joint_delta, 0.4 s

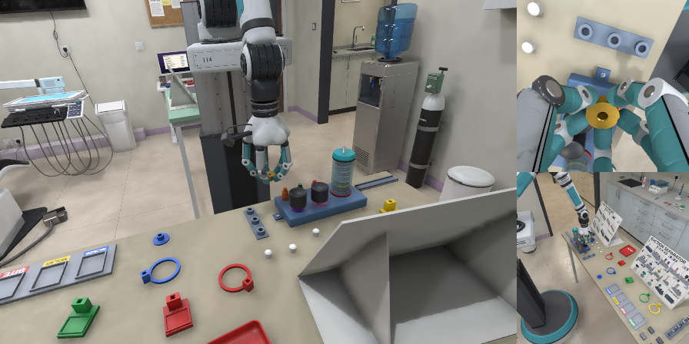R joints -10 42 116 1 22 -145, 506 77 1002, 0 0 -100, -90 43 0, 25, tips 0 -21 146, 19 -6 146, 12 16 145, -12 16 146, -19 -6 145. Torso joints 914. Base. Camera 1064 8 1319, -87 7 -48, 12 99 -7

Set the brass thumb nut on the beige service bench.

R637591427493482513485t500509496i488503494m493491495r509490493l511502494 B500500500
